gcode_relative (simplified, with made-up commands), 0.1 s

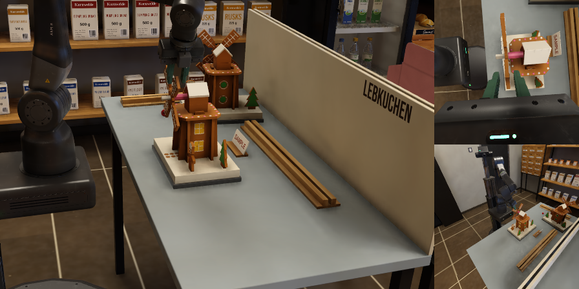R 400 -99 293, 1 44 -90, 100 -1 1, 27. Base. Camera -9 -1570 775, 31 86 -40, 95 -32 4

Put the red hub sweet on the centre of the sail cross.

G91 G1 X0.0 Y22.7 Z2.5 A0.0 B0.0 C-1.1 S47.8
